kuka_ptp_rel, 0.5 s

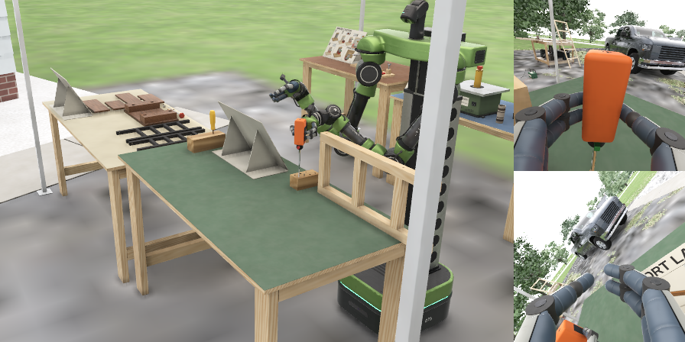R joints 41 9 136 99 -67 91, 535 -337 1168, 97 22 -6, 11 -70 -71, 12, tips 0 -15 146, 12 14 147, -12 14 147. L joints -57 22 105 -60 -65 139, 560 -107 1052, 81 57 -14, 58 -82 0, 35, tips 0 28 145, 12 -24 145, -12 -24 145. Torso joints 500. Base. Camera 1955 1692 1815, -51 -77 -38, -84 55 0

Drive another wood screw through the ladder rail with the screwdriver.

R: GRIP(12.8)
L: PTP_REL {A1 -0.04, A2 1.96, A3 1.51, A4 1.27, A5 -1.82, A6 -3.22}
L: GRIP(20.5)
